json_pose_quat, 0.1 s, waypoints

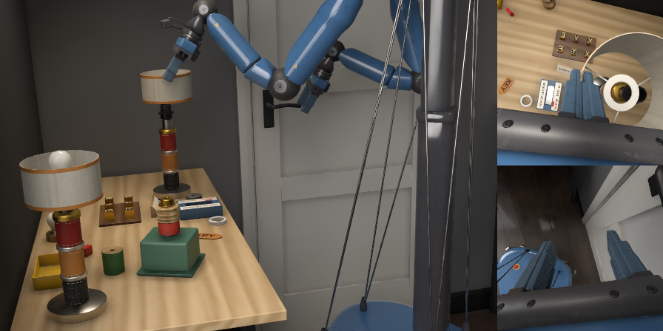R 374 -164 244, 49 9 -87, 49 -85 19, 68. L 623 344 414, 44 33 -83, 60 -80 0, 4. Base. Camera -395 2027 659, 40 -88 -26, -91 -40 -4
{"right": {"position": [0.374, -0.164, 0.244], "rotation": [0.028, 0.927, 0.272, 0.256], "gripper": 0.068}, "left": {"position": [0.623, 0.344, 0.414], "rotation": [0.092, -0.908, -0.301, -0.275], "gripper": 0.004}, "base": [0.000, 0.000, 0.000]}

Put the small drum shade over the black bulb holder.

{"right": {"rotation": [0.027, 0.927, 0.271, 0.258]}, "left": {"position": [0.642, 0.279, 0.415], "rotation": [0.085, -0.913, -0.288, -0.277]}, "base": [0.000, 0.000, -0.001]}
